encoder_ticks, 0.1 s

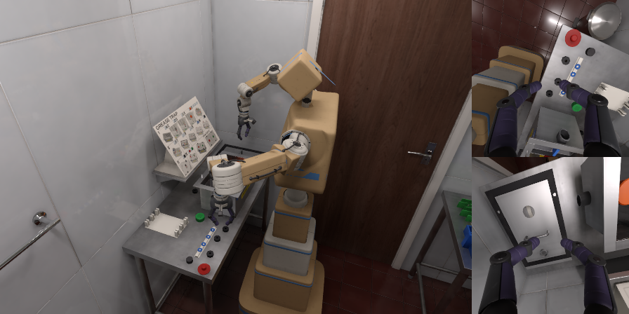R joints 107 46 -126 97 -65 9 72, 394 -369 240, -1 0 -100, 38 93 0, 34, tips 0 -26 146, 0 24 147. L joints 106 60 -125 129 -69 -7 -6, 275 358 226, 0 0 -100, 95 33 0, 28, tips 0 23 146, 0 -22 147. Torso joints 643. Base. Camera -59 1221 1173, 25 -80 -55, -95 -30 0
3268,2567,613,3153,1306,2152,2868,34,0,-26,146,0,24,147,3259,2734,628,3519,1266,1972,1984,28,0,23,146,0,-22,147,643,0,0,2048

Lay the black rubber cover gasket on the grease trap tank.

3154,2527,638,3066,1359,2111,2760,34,0,-26,146,0,25,146,3258,2733,628,3518,1266,1972,1984,28,0,23,146,0,-22,147,643,0,0,2048
